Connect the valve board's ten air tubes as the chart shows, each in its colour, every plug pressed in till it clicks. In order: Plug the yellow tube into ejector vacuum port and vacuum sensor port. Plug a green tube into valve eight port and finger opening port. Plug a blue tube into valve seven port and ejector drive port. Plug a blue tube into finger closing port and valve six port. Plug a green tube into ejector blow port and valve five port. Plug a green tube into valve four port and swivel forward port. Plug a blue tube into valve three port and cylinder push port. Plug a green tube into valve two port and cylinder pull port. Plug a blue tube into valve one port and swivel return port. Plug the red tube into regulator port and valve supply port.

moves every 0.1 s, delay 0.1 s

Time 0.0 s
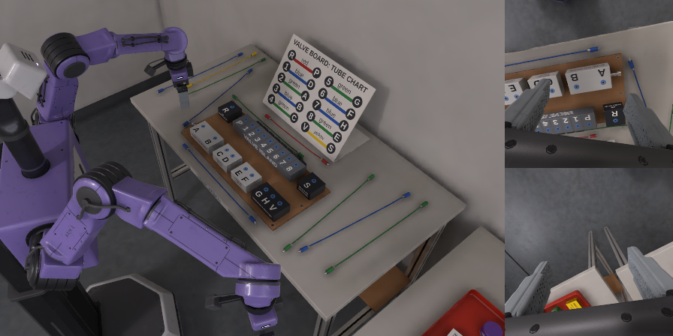C549 R498740342500600500473500596094e425668381 L438745538500600500473500596094e382662481

hold
R500497500 L500497500
R500490500e500491500 L500490500e500491500
R500482500e500482500 L500482500e500482500
R500477500e500476500 L500477500e501476500
R499479500e500478500 L499480500e501478500
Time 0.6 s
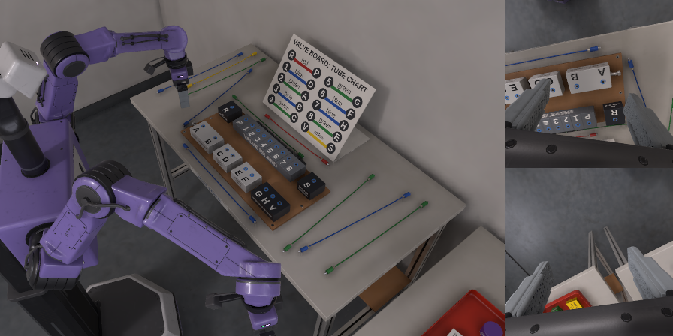C549 R498737342500600500473500596094e425664381 L438742538500600500473500596094e382658481

L499487500
hold
hold
hold
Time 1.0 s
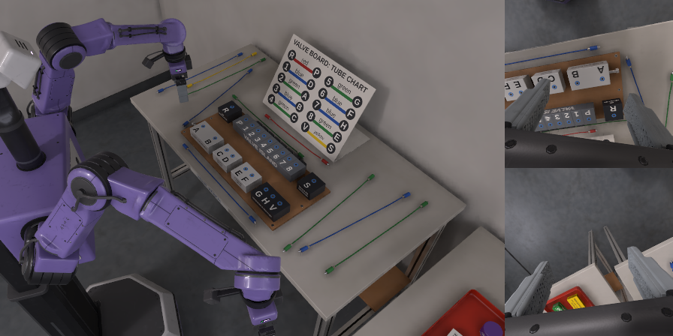C549 R498733342500600500473500596094e425661381 L437738538500600500473500596094e382655481

hold
hold
L501500500500500499500
L505502499499499497500
L511504498498498494500
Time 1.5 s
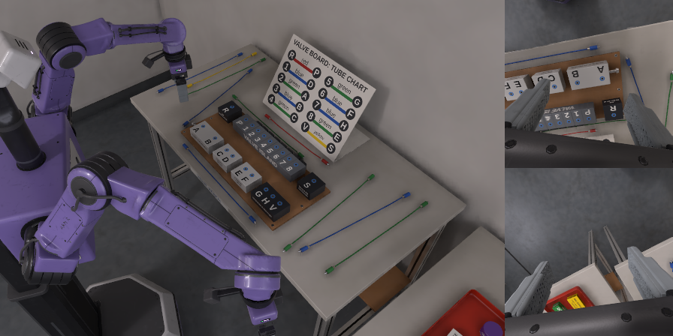C549 R498733342500600500473500596094e425661381 L438738538501600500473501596094e382655481

L520506497496496489500
L529508496495493484500
L537508497493490478500
L544507498492487474500
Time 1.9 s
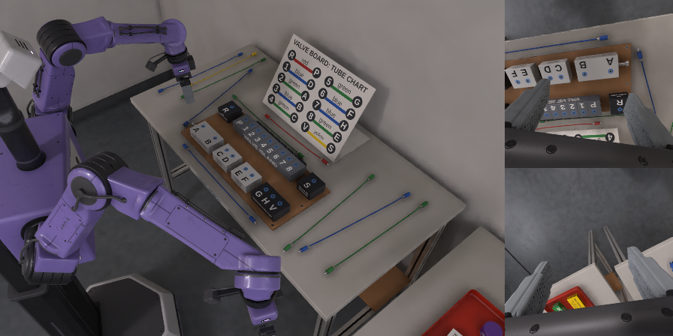C549 R498733342500600500473500596094e425661381 L445740537514599496468509594094e382654484

L550504500491483470500
L553500504491478468500e488494532
L553496511490473466500e486495536
L550494518490468466500e484496539
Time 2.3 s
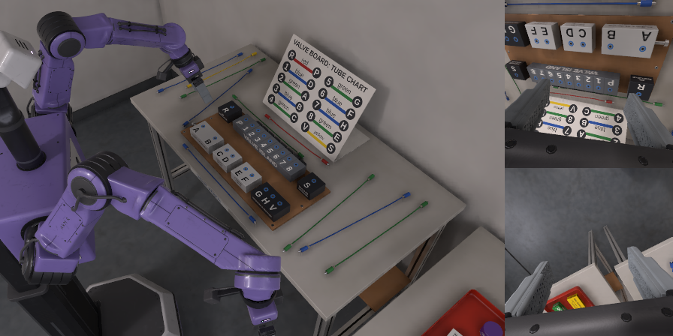C549 R498733342500600500473500596094e425661381 L460741537544589492456529585094e379653493

L543493527489462468500e483498542
L532495534489457472500e482500544
L519499540488453477500
L505506543488450483500
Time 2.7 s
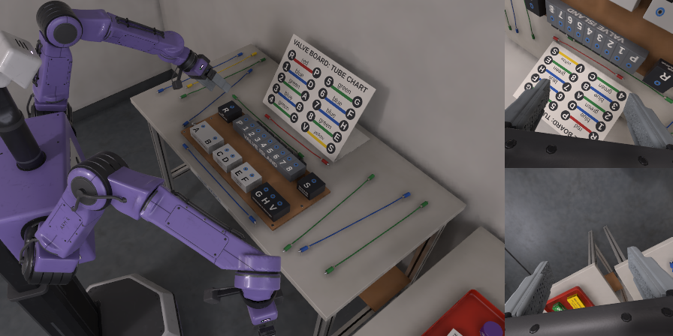C549 R498733342500600500473500596094e425661381 L472739545569572506439553559094e375652505

R500500500 L493514543489450490500e483507543
L485519540492452498500e490510538
L483522536496457506500e501512530
L485522529501462513500e512513522
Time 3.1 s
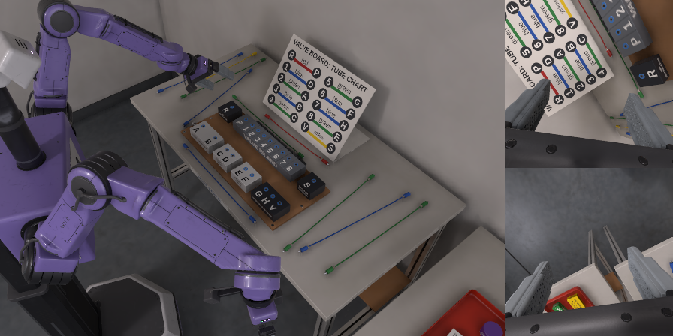C549 R498732342500600500473500596094e425661381 L469744558565569533424562520094e371655516

L487521521504468519500e523514513
L487521511504473523500e530515507
L486521500502478526500e532516503
L485521489498481527500e531516502
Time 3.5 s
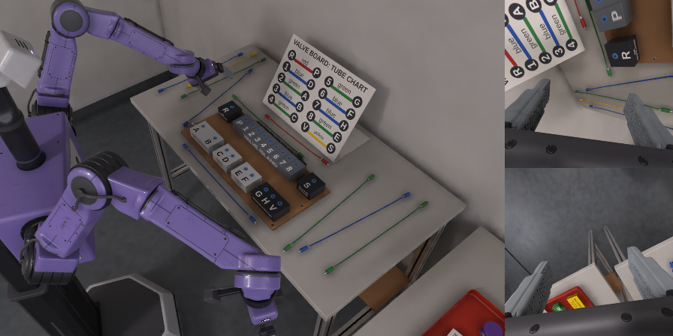C549 R498733342500600500473500596094e425661381 L466750563537577552411545496094e378659520

L485521480495485527500e530517501
L487520472492488525500e528517501
L491518467490492523500e525517501
L496516464489496520500e523516502
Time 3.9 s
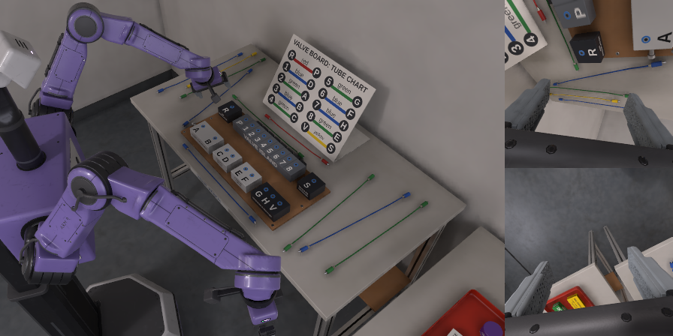C549 R498733342500600500473500596094e425661381 L462756556508586550404519481094e387664520

L501513465489499516500
L504510469489500512500
L504507476492501508500
L503504485494501505500
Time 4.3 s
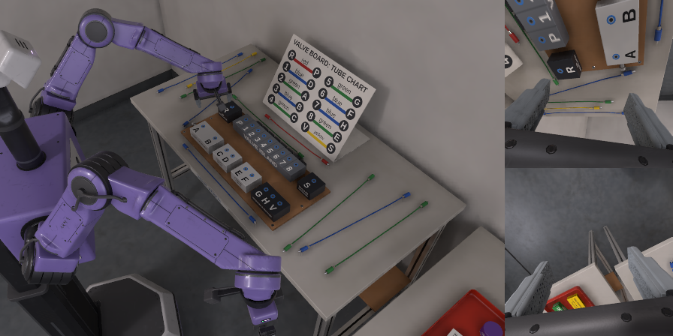C549 R498733342500600500473500596094e425660381 L462759547494591541402503479094e392668521

hold
hold
hold
hold
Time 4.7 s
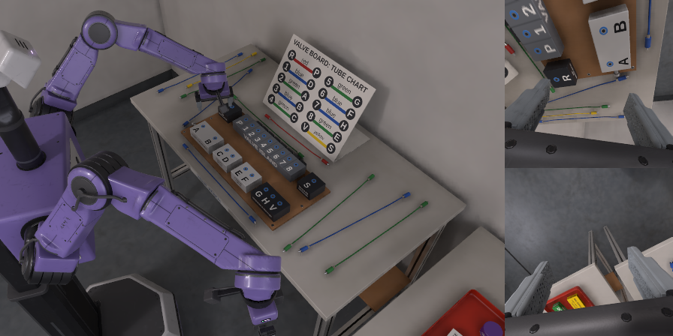C549 R498733342500600500473500596094e425660381 L462760545492592538402500480094e393669521

hold
R501501501
R503503503502500498500
R508507509505501496500
R514513516509502492500
R521518523513503488500
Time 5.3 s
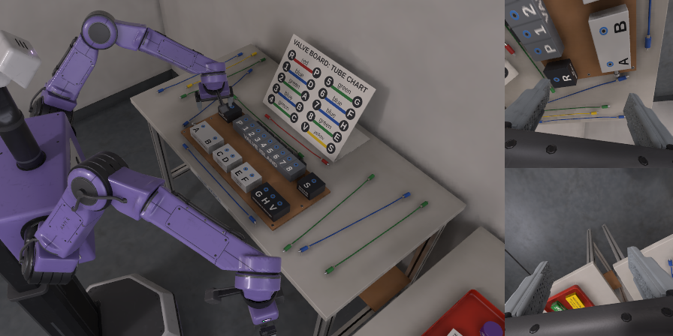C549 R499734344503600503474497596094e425660380 L462760545492592538402500480094e393669521

R527522530517505484500e501500491
R533523536520508481500
R538524540522512479500
R542522542524516477500
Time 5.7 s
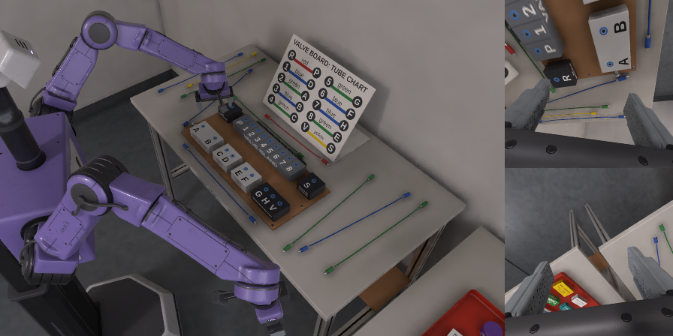C549 R508741353520596520478484596094e426661377 L462760545492592538402500480094e393669521

R543521540524521476500
R541520535524527476500
R537520528523532479500
R530522520520537483500
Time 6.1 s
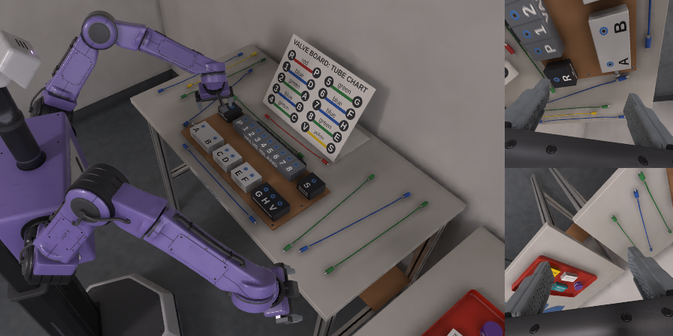C549 R521747364548581534494464593094e426661371 L462760545492592538402500480094e393669521

R522525512517540488500
R513529505512542494500e501503479
R504531501507542500500e502504481
R497531499502540506500e504505485
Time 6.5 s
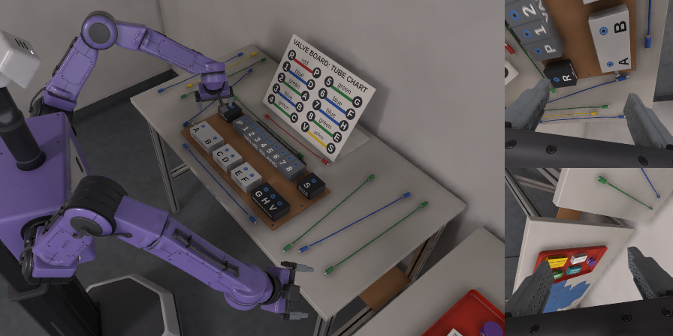C549 R527755367568570522526450582094e427661365 L462760545492592538402500480094e393669521

R492528499498538510500e505505490
R490522501495534512500e507506495
R488515504492531513500e509507500
R486509508491527515500e510507504
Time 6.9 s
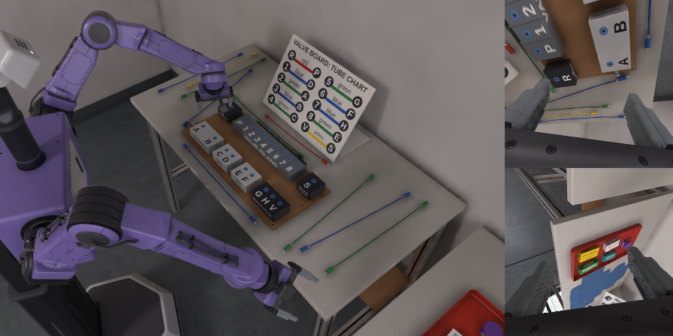C549 R525762367563577495559456568094e429663362 L462760545492592538402500480094e393669521

R485503512490525516500e510508507
R483499515491522516500e511508508
R481496518493520517500e511509509
R478495521494518517500e510508509
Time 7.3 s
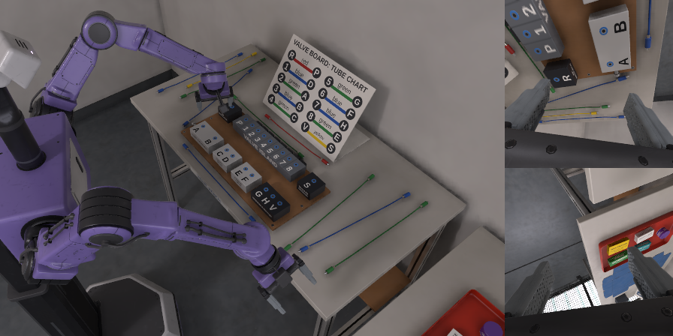C549 R521763371547585474579473555094e432665364 L462760545492592538402500480094e393669521

R476494523496517516500e509508509
R475495524497514516500e509507508
R475494523498512515500e507506507
R476495521499510514500e507506506
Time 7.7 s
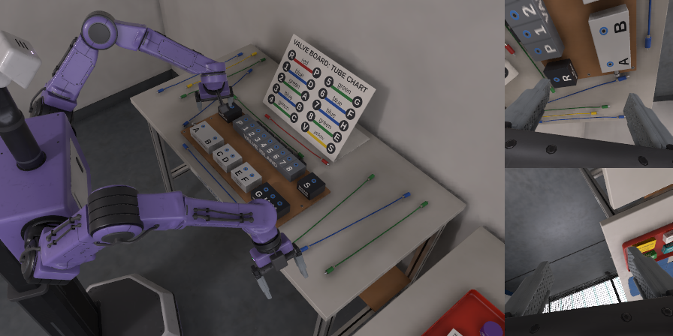C549 R514761378528589465590489542094e434667367 L462760545492592538402500480094e393669521

R479495518500508512500e505505505
R483496515500507509500e504504503
R488497511501505506500e503503502
R493499506500503504500
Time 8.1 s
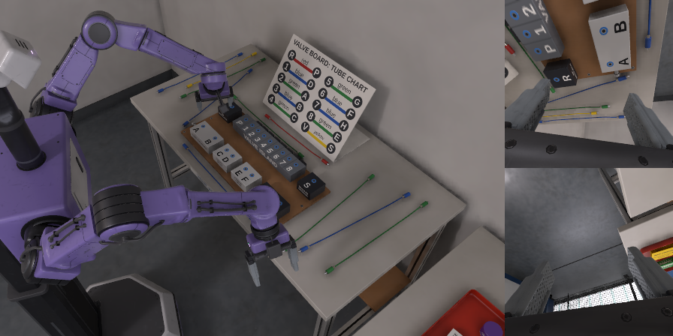C549 R508760383515592463594498535094e435669368 L462760545492592538402500480094e393669521

hold
hold
hold
R500499500
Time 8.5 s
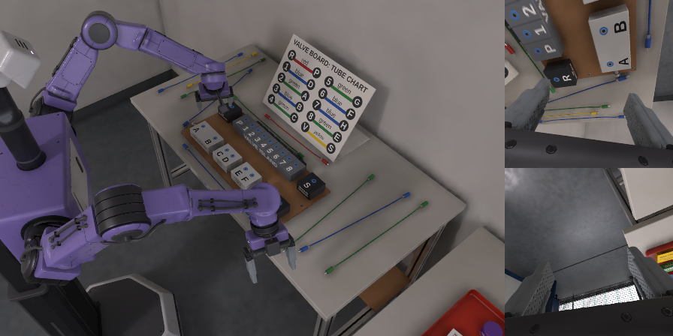C549 R507760384513592463594500534094e436669368 L462760545492592538402500480094e393669521

hold
R500499500500500500460 L500500500500500500460
R502501502500498500460 L500501493500498500460
R505502504500496500460 L500502484500496500460
R509504507500493500469 L499504471500492500469
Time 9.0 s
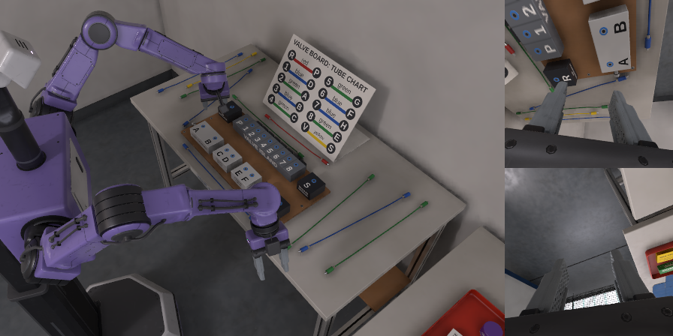C549 R508760384513592463594500535042e436669369 L462760544492592538402500479036e393669520

R512506509500491500500 L499506459500489500500
R515508512500489500500 L498508448500486500500
R518509514501487500500 L498509439500484500500
R520509516501485499500 L497511434500482500500
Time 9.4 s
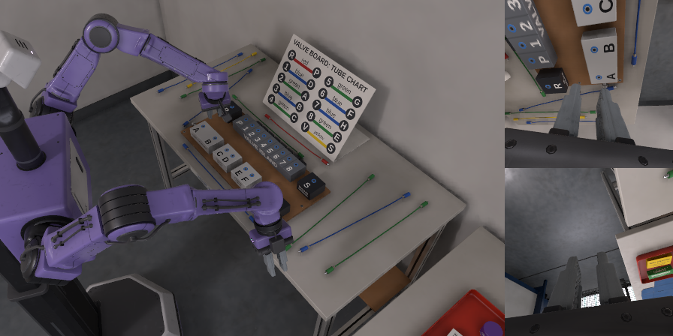C549 R512762387517592465590500544023e438672370 L462762530487592537406500467023e397669515

R521510517501484500500 L497511431500482500500e518504467
R521510517500484499500 L497511430500481500500
R522510517500484500500 L497510430500482500500
R520510516500485500500 L497510435499483500500
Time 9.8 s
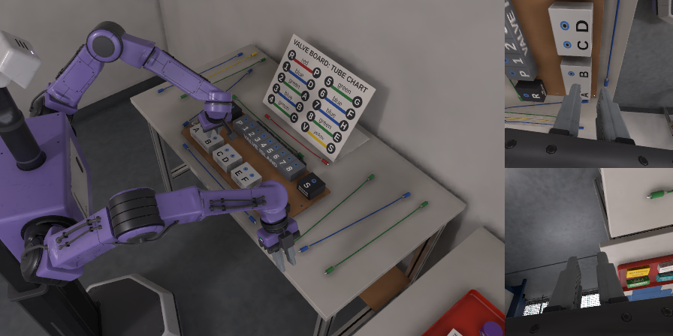C549 R518765392522592468582500558023e442676371 L461765510481592534414501450023e402670505

R518508514500486500500 L498509442499485500500
R513506511500490499500 L498507457499488500500
L499504474
hold
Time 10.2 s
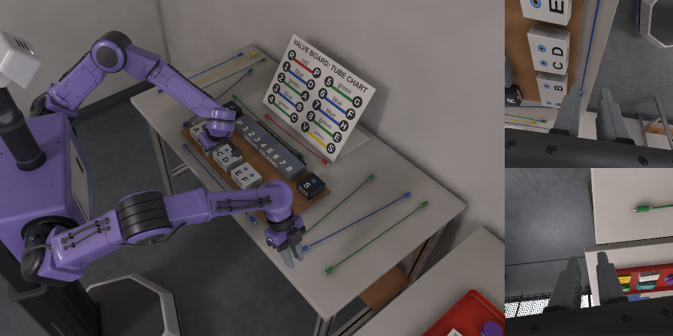C549 R523767395526592471574500567023e444679373 L461767495476592531421500438023e405672499

L499501496
R500500501
hold
hold
B500500504
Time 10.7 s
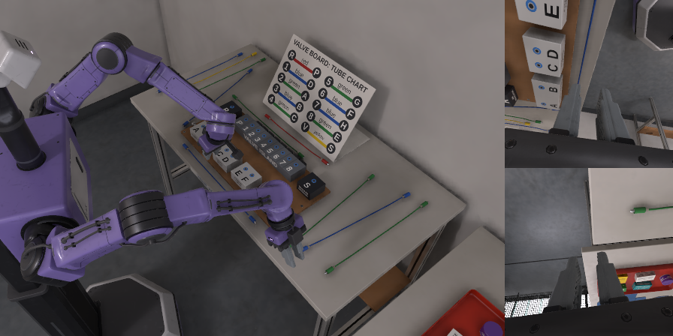C549 R523767396527592471574500568023e444679373 L460767494476592531422500438023e405673499

B500500514
B500500528
R500499502 B500500543
R500499503500499500500 L499500502 B500500555
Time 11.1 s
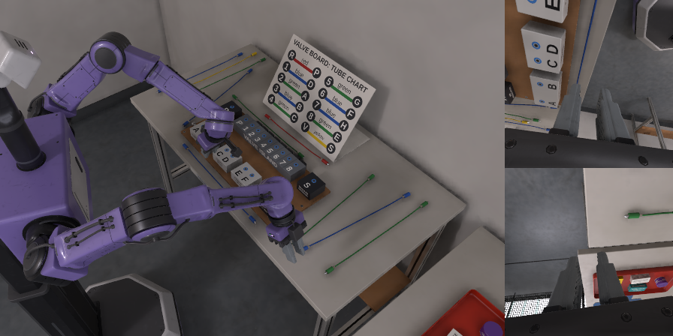C549 R524767404528592473570500571023e447679379 L457767499474592530425500434023e401673502

L499500502 B500500565
R499500502 B500500573
R499500502 L499499501 B500500579
B500500583
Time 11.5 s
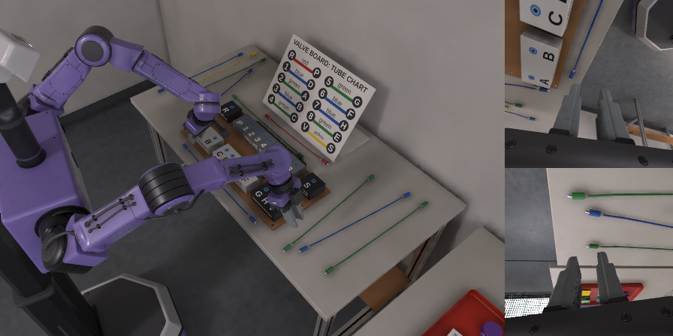C549 R526767436533592479556500583023e455679399 L442767518469592524438500421023e385673511

B500500583
L499500501 B500500582
L499500500 B500500578
B500500572
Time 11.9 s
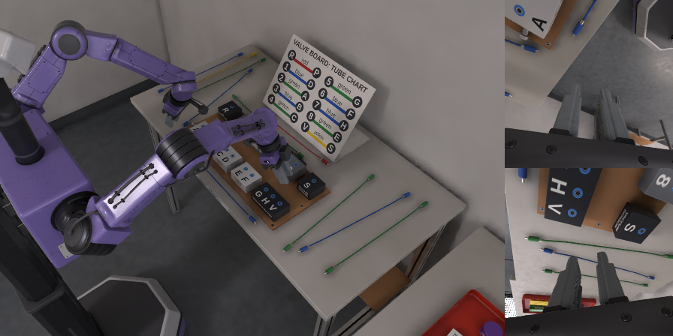C549 R519767476537592486535500594023e458679423 L419767537465592517458500409023e365672517

B500500562
B500500552
R501500498 B500500540
L501500499 B500500527
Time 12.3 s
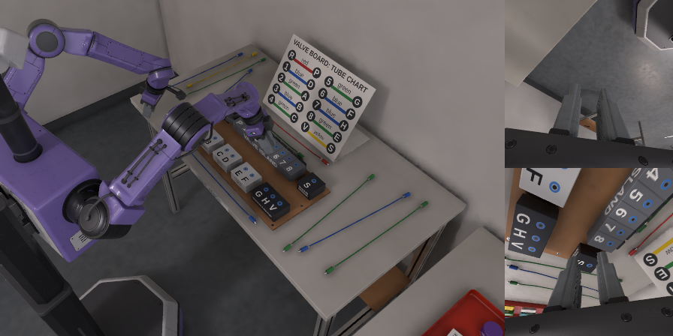C549 R508767504539592493519500598023e458679439 L399767547463592511473500404023e351672518

L502500499 B500500512
R502500497 L503499498 B504500505
B512500506
B522500512
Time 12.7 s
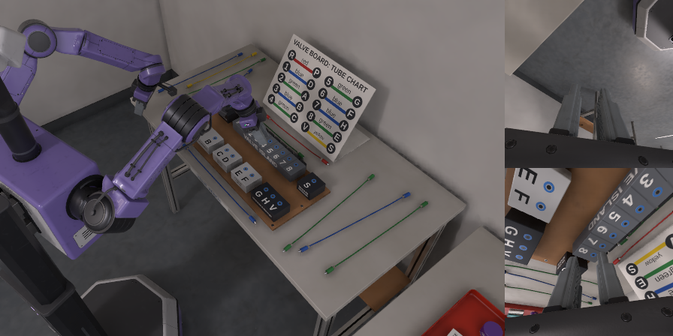C549 R506767509539592494516499599023e458679443 L395767548462592509477500403023e350673519

L501502503 B532501518
B541501524
R500501504 B549501529
B556502532
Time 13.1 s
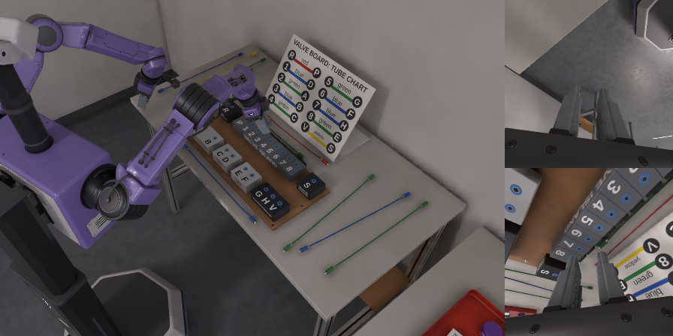C549 R509767529539592497510499599023e466679462 L397767562462592507482500402023e353673531

B563502537
L499500501 B568502539
B572503541
B574503544
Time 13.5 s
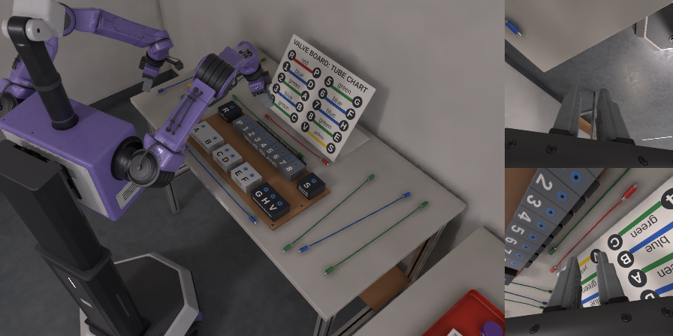C549 R512767565539592500500499600023e476679496 L397767586461592503492500400023e356673553

B575503544
B574503542
B573503543
B569503540
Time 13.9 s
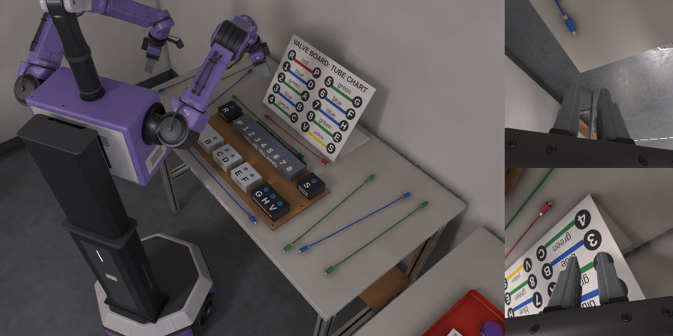C549 R510767609539592505488500599023e483679536 L393767616461592498504500400023e357672577

B565502536
B559502534
B552502529
L500499498 B543501526
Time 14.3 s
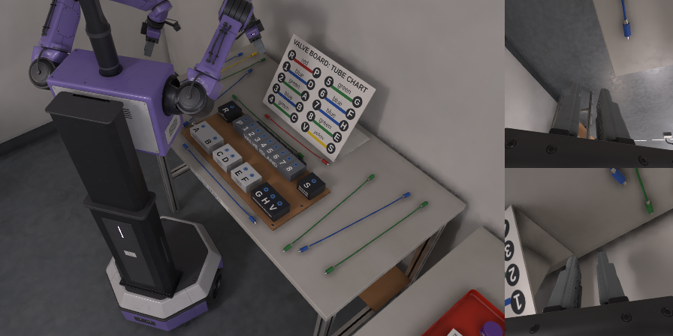C549 R505767645538592509478500598023e485679568 L388767641461592494515500401023e355673597

B535501519
B526501514
R501499497 L501499498 B516501510
hold
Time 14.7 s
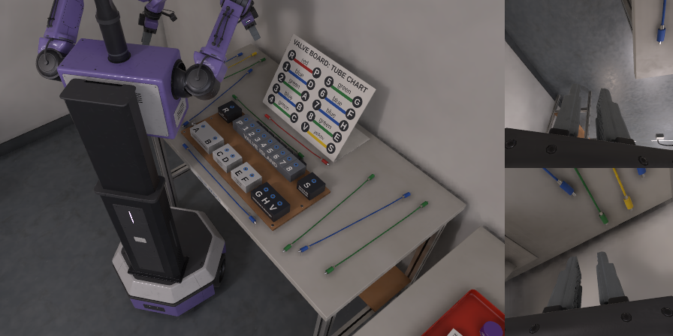C549 R500767664538592511473500596023e485679583 L384768653462592492520500402023e354673606

hold
hold
hold
R499500501
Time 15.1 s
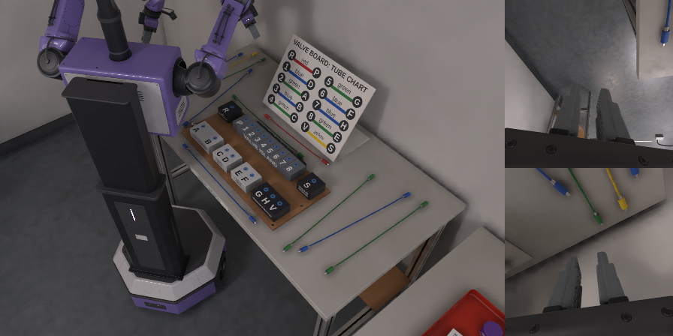C549 R500767664538592511473499596023e485679583 L384767653462592493520500402023e355673607

hold
hold
R500499499500501500500
hold
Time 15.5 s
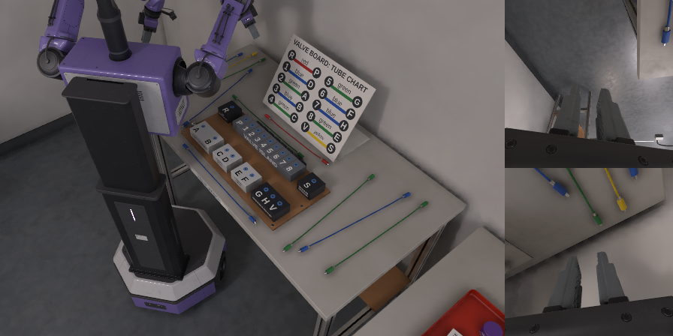C549 R500767664538592511473500596023e485679583 L384767653462592492520500402023e355673606

hold
hold
R498500507500496500500 L513500493500496500500
R496500513500492500500 L527500485500491500500
